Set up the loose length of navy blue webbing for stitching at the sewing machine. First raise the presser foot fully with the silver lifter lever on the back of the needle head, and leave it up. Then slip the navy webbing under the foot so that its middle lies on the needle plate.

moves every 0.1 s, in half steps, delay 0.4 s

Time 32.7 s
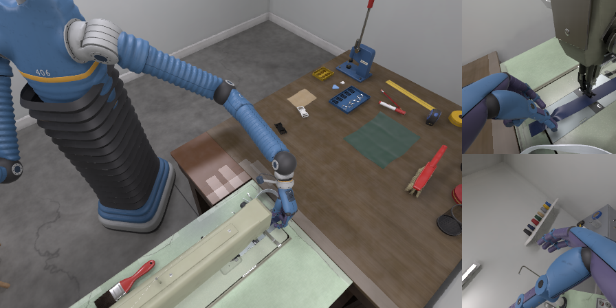C552 R278611285578483440439501420116t515473639i523611642m506611642r489612637e256721406 L529745359462591481445495584016t516481644i515437642m506463576r491468570e480704499

L552428544483494518500
L554426545481494519500
L556426547481494519500
L548432542483496518500
L537446534488496514500e507492493
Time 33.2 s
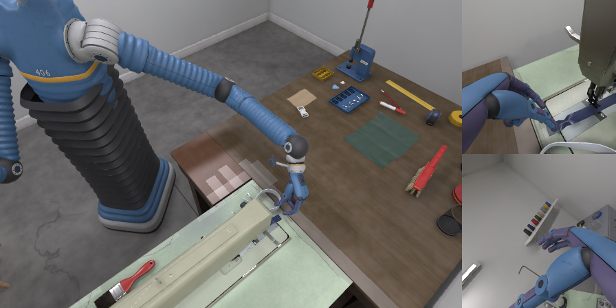C552 R278611285578483440439501420116t515473639i523611642m506611642r489612637e256721406 L538729366455585472443497582016t516481645i515437642m506463576r491468570e481703501

L523464522491498509500e507492495
L510480512e503496494
hold
hold
hold
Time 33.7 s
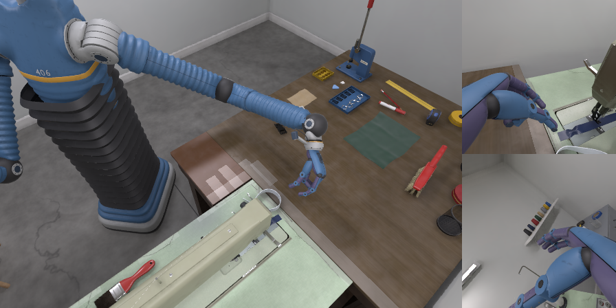C552 R278611285578483440439501420116t515473639i523611642m506611642r489612637e256721406 L550713375444572458440500580016t516481645i515437642m506463576r491468570e481703501

L498496502
hold
hold
hold
hold
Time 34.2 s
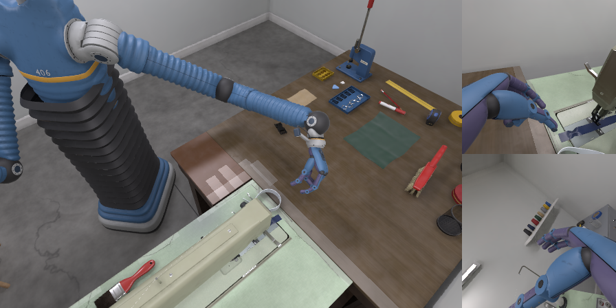C552 R278611285578483440439501420116t515473639i523611642m506611642r489612637e256721406 L551712376444571457440501580016t516481645i515437642m506463576r491468570e481702501

hold
hold
hold
hold
hold
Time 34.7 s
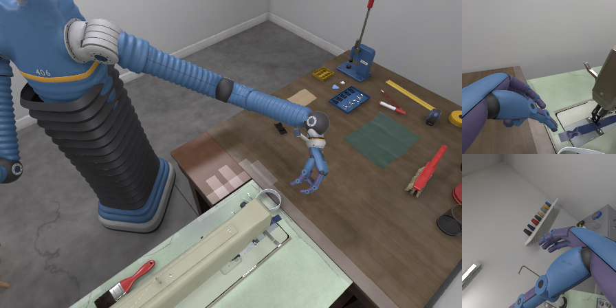C552 R278611285578483440439501420116t515473639i523611642m506611642r489612637e256721406 L551712376444571457440500580016t516481644i515437642m506463576r491468570e481702501

done
